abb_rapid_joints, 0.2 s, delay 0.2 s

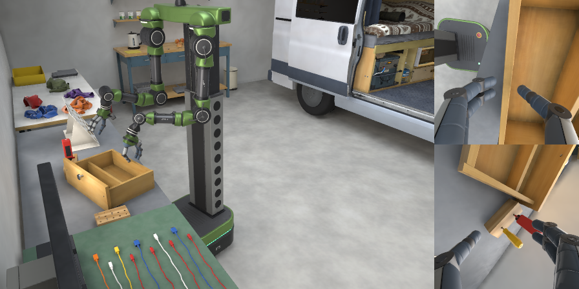R joints 6 -6 117 -16 -106 -36, 505 -279 229, 62 5 -78, 66 49 56, 86, tips 0 -52 146, 12 50 147, -12 51 147. L joints -33 -4 100 -21 -64 -140, 446 15 129, -3 -5 -100, 100 3 -3, 35, tips 0 27 145, 12 -25 147, -12 -26 147. Torso joints 750. Base. Camera 1326 1597 1045, -63 -64 -43, -71 70 -1
T_ROB_R: MoveAbsJ [6.0,-5.7,116.9,-16.3,-105.9,-36.2], vmax, fine, tool0;
T_ROB_R: g_MoveTo 85.9;
T_ROB_R: Set_thumb [0.0,-52.5,145.9];
T_ROB_R: Set_index [11.5,50.3,146.8];
T_ROB_R: Set_middle [-11.5,50.9,146.9];
T_ROB_L: MoveAbsJ [-33.1,-3.5,99.7,-21.1,-63.9,-140.0], vmax, fine, tool0;
T_ROB_L: g_MoveTo 35.3;
T_ROB_L: Set_thumb [0.0,26.7,145.3];
T_ROB_L: Set_index [11.5,-25.4,146.6];
T_ROB_L: Set_middle [-11.5,-25.9,146.8];
Set_torso [750.0];
Set_base [0.0,0.0,0.0];

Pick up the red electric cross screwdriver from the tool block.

T_ROB_R: MoveAbsJ [14.8,-10.2,117.8,9.1,-98.8,-20.7], vmax, fine, tool0;
T_ROB_R: g_MoveTo 69.1;
T_ROB_R: Set_thumb [0.0,-44.5,145.5];
T_ROB_R: Set_index [11.5,41.8,146.8];
T_ROB_R: Set_middle [-11.5,43.3,146.9];
T_ROB_L: g_MoveTo 35.6;
T_ROB_L: Set_thumb [0.0,27.0,145.3];
T_ROB_L: Set_index [11.5,-25.9,146.2];
T_ROB_L: Set_middle [-11.5,-25.8,146.9];
Set_base [-0.2,0.1,0.0];
